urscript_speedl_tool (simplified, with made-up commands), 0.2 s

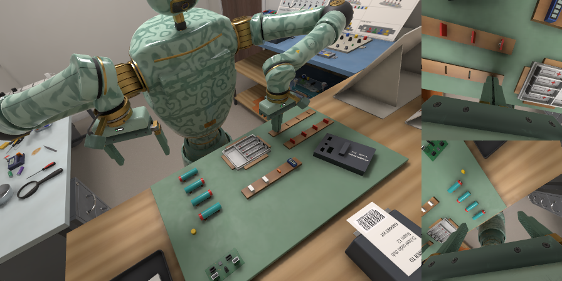R -240 334 337, -1 100 1, -99 0 -12, 110. L 136 493 539, 0 100 0, -88 0 -48, 2. Base. Camera 533, -14 68 72, 98 20 0

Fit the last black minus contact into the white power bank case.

right: speedl(in_tool([0.000, 0.000, 0.000, 0.00, 0.00, 0.00]), a=5)
right: rq_move(0)
left: speedl(in_tool([0.001, 0.004, -0.027, 0.00, 0.00, 0.00]), a=5)
left: rq_move(255)
set_base([0.000, 0.000, 0.00])
